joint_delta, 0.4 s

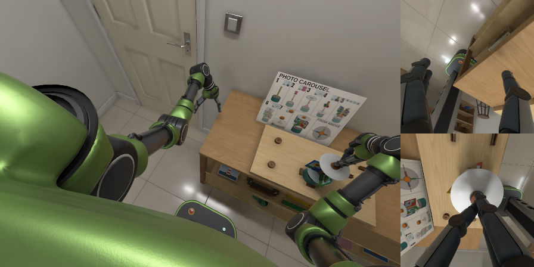R joints 23 17 110 21 -92 154, 562 -378 232, 0 0 -100, -98 -18 0, 0, tips 0 20 144, 12 23 158, -12 23 158. L joints 9 35 58 34 -92 121, 638 251 98, -30 -2 -95, 53 -84 -15, 126, tips 0 75 145, 12 -74 147, -12 -74 147. Torso joints 662. Base. Camera 94 29 870, 44 22 -87, 44 -90 0

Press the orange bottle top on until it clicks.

R501487478500531488500t500516486i500492499m500488499 L499504491499504499500 B500500500
